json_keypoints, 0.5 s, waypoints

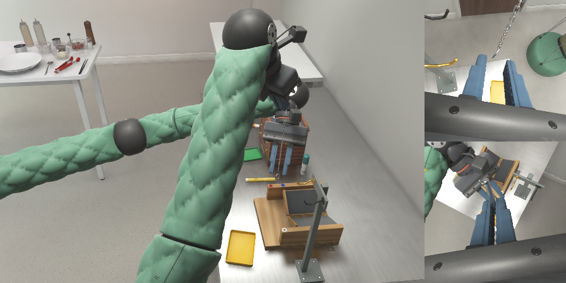R 941 194 607, 46 31 -83, 56 -83 0, 4. L 970 234 379, -32 -65 -69, -90 44 0, 23. Camera 706 -415 981, 11 79 -60, 99 -15 -1
{"right": {"points": [886.1, 156.6, 707.4, 934.0, 204.0, 607.3, 947.6, 183.7, 607.2]}, "left": {"points": [1008.4, 312.5, 462.1, 951.3, 243.8, 379.2, 989.7, 225.1, 379.2]}}

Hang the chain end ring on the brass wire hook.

{"right": {"points": [885.5, 157.2, 706.7, 934.7, 202.7, 606.7, 945.8, 186.1, 606.6]}, "left": {"points": [1007.8, 308.2, 460.1, 952.2, 238.7, 377.2, 987.9, 221.5, 377.2]}}
